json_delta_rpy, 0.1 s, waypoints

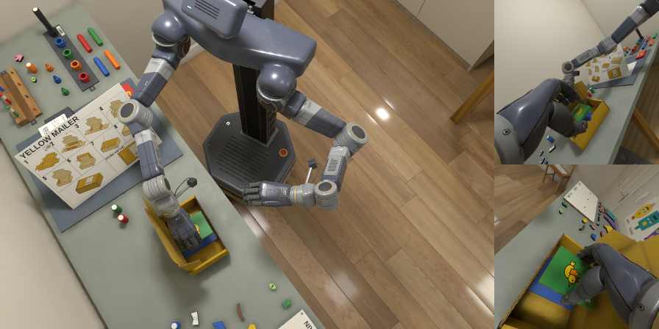R 597 176 987, 1 1 -100, 45 89 1, 86, tips 15 -5 125, 20 96 126, 4 96 125, -13 96 121, -28 93 108. L 404 321 1113, 25 -52 -82, -34 74 -57, 49, tips 14 -15 124, 21 -79 125, 4 -79 125, -13 -79 122, -27 -82 110. Base. Camera 691 539 2372, -27 -22 -94, -52 85 -5

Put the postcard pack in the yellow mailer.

{"right": {"position": {"x": 1.7, "y": -0.4, "z": -23.9}, "grip": 0.75, "thumb": {"thumb_x": -0.6, "thumb_y": 15.2, "thumb_z": 2.0}, "index": {"index_x": -0.5, "index_y": -6.8, "index_z": 1.0}, "middle": {"middle_x": -0.2, "middle_y": -6.4, "middle_z": -0.1}, "ring": {"ring_x": 0.0, "ring_y": -2.7, "ring_z": 0.1}, "little": {"little_x": 0.0, "little_y": 0.0, "little_z": 0.2}}, "left": {"grip": 0.52, "thumb": {"thumb_x": 0.2, "thumb_y": -0.6, "thumb_z": 0.0}, "index": {"index_x": 0.0, "index_y": -0.2, "index_z": 0.0}, "middle": {"middle_x": 0.0, "middle_y": -0.1, "middle_z": 0.0}, "ring": {"ring_x": 0.1, "ring_y": 0.7, "ring_z": 0.1}, "little": {"little_x": -0.2, "little_y": 0.7, "little_z": 0.0}}, "base": {"forward": 0.1, "left": -0.1, "turn_left": 0.0}}
